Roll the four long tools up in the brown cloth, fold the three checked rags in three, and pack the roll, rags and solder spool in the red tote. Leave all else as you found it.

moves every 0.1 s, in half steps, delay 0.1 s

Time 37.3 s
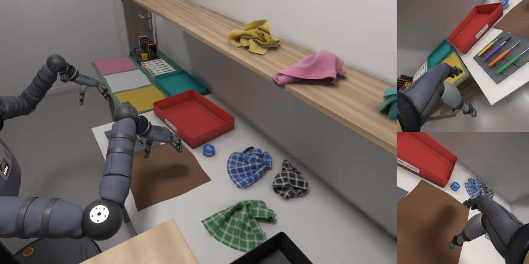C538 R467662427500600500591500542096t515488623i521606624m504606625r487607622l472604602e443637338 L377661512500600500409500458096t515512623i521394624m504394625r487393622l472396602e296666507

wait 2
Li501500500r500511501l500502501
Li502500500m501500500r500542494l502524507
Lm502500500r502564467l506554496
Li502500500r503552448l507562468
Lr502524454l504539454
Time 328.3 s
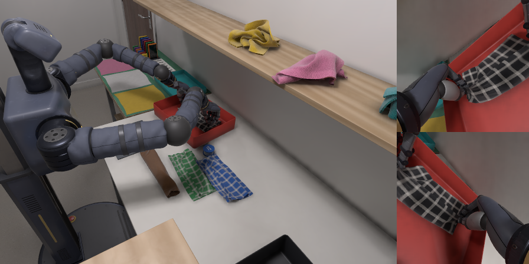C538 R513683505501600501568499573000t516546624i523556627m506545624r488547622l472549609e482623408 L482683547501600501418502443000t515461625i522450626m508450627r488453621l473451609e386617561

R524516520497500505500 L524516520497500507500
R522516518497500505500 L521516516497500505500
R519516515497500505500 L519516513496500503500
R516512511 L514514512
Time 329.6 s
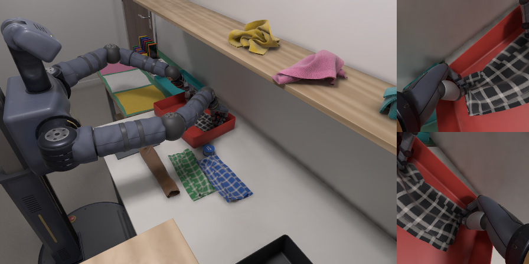C538 R522690512496600497568505573000t516547624i523556627m506545624r488547622l472549609e478630421 L490690553496600497418495443000t515461625i522450626m508450627r488453621l473451609e394622557

R505502503502500498500 L505502503
R505502505502500498500 L505504505502500498500
R507504505502500498500 L505504503501500496500
R505504503504500497500 L503504504502500498500
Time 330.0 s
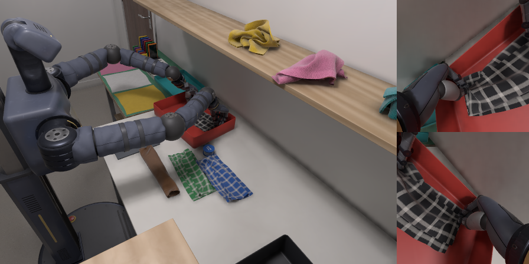C538 R523690513497600498568504573000t516547624i523556627m506545624r488547622l472549609e477630422 L491690554497600498418497443000t515461625i522450626m508450627r488453621l473451609e394622557

R502504502 L500504502502500500500
L500502500502500500500
L500502500
hold
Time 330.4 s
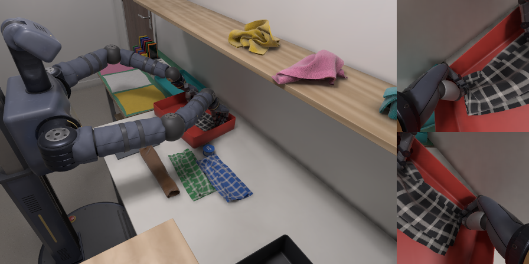C538 R523691513498600499568502573000t516547624i523556627m506545624r488547622l472549609e477631422 L491690554498600500418498443000t515461625i522450626m508450627r488453621l473451609e394623557

hold
Rt503531482i496476489 Lt505464481i497521490l500499500
Rt502520490i497484493m499498498r500505500l499504500 Lt503474488i498512494m497507495r499495501l499495501
Rt500499497i498500498m499510500r500511501l499510500 Lt501494496i499497499m496495498r500492500l499490501
Rt499485500i498506498m499519503r500514500l500512500 Lt501507499i499490500m497489498r500488500l499483501
Rt499482501m499518503r500509499l502508500 Lt501510500i499484501m498488499r501492500l500489500
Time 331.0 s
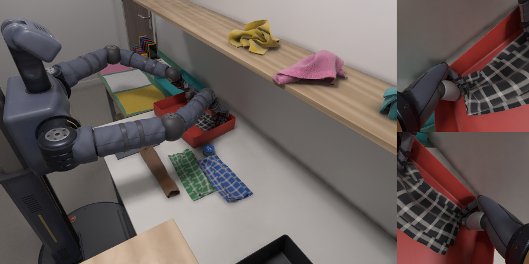C538 R523691513498600499568502573000t516547623i522558627m505546623r488551622l472553609e477631422 L491690554498600500418498443000t514460624i522449626m506448626r487449622l472447610e394623557

Rt498482502i499505499m499514501r500507499l501507500 Lt501512501i499488499m499490500r500491500l500493499
Rt499493501i500502500m500503499l500505500 Lt500505501i500495500m500496501l501498499
Rt500499500m500499499 Li500501499
Rt500502500 Lt500499500i500502500m500501500
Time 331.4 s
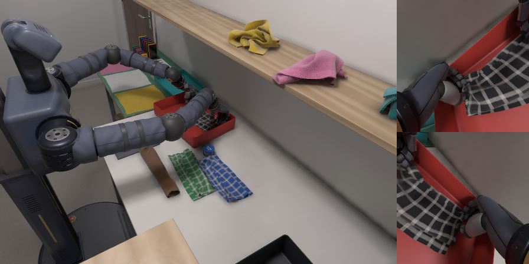C538 R523691513498600499568502573020t515529624i521563625m504565625r488562621l473563609e477631422 L491691554498600500418498443019t515470624i521435625m504436625r488438621l472435609e394623557

Li500502500m500501500
hold
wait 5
R500490500502500498500t500495500i500505500m500505500r500505500l500505500 L500490500500500498500t500505500i500495500m500495500r500495500l500495500
R500480500501500496500 L500480500501500496500
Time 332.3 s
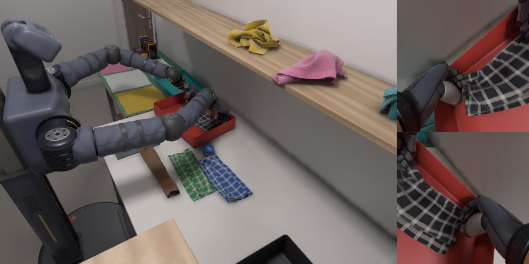C538 R523691513498600499568502573017t515531624i521563625m504563625r488563621l472565609e477631422 L491691554498600500418498443017t515469624i521438625m504437625r488437621l473434609e394623557

R500468498503500495500e506476489 L498468498503500495500e491480504
R498458498505500495500m500503500 L498460498505500493500i500498500e493472503
R498450498507500493500m500501500 L497452496505500493500e489474504
R495448497507500493500 L495450495505500493500
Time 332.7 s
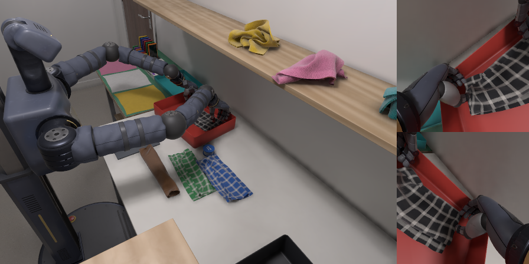C538 R523684513502600502568498573027t515526624i521568625m504568625r488568621l472570609e479626419 L491684554502600502418503443026t515474624i521433625m504432625r488432621l472430609e392619558

R493450493505500493500 L493450493507500493500
R490452492505500493500 L491454494507498493500
R490460492505500493500e506470478 L490462492505500493500
R491470494503500495500 L491468494503500495500
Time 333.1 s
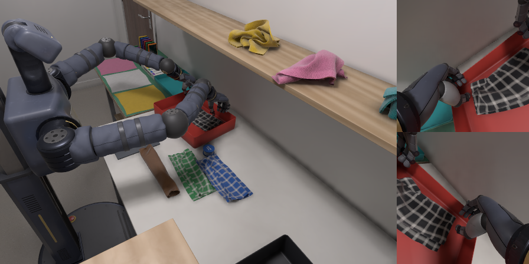C538 R522673512508600506568490573027t515526624i521568625m504568625r488568621l472570609e481621414 L490674553508599506419510443027t515474624i521432625m504432625r488432621l472430609e389615559

R493478495504500497500 L493478495502500498500
R495486495 L495486495502500498500
R497492496
R498496498500500500500
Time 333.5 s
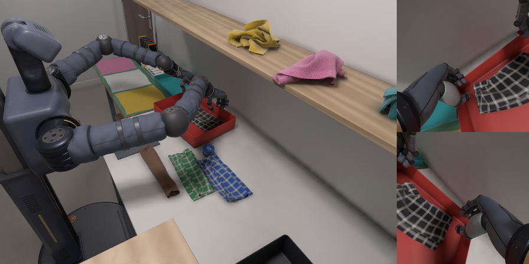C538 R521668511510599509567487573027t515526624i521568625m504568625r488568621l472570609e481617410 L488668552511599508419514443027t515474624i521432625m504432625r488432621l472430609e386612560

R500498500
hold
hold
Re502520502
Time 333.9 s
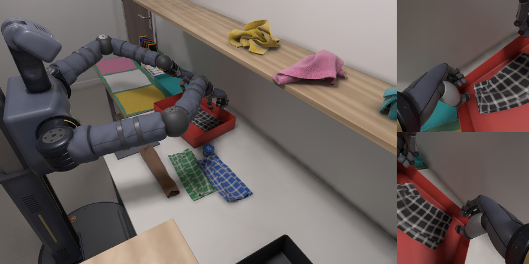C538 R521668511511599509567487573027t515526624i521568625m504568625r488568621l472570609e481617410 L488668552511599508419514443027t515474624i521432625m504432625r488432621l472430609e386612560

Re504544499
R500502500e504556499 L500498500
Re500558502 Le502496500
Re496556503
